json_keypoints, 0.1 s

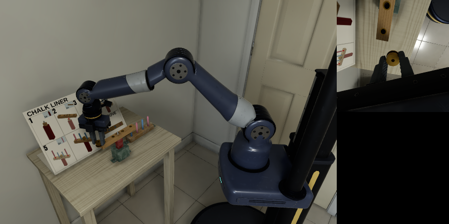R 669 9 179, 0 0 -100, -99 16 1, 26. Base. Camera 333 759 813, 6 -84 -54, -100 -7 0
{"arm": {"points": [670.0, 9.1, 299.4, 692.2, 5.8, 179.3, 646.7, 13.1, 179.6]}, "base": [0.0, 0.0, 0.000]}

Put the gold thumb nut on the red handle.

{"arm": {"points": [655.8, -20.6, 301.3, 664.5, -18.6, 181.2, 645.0, -23.1, 181.4]}}
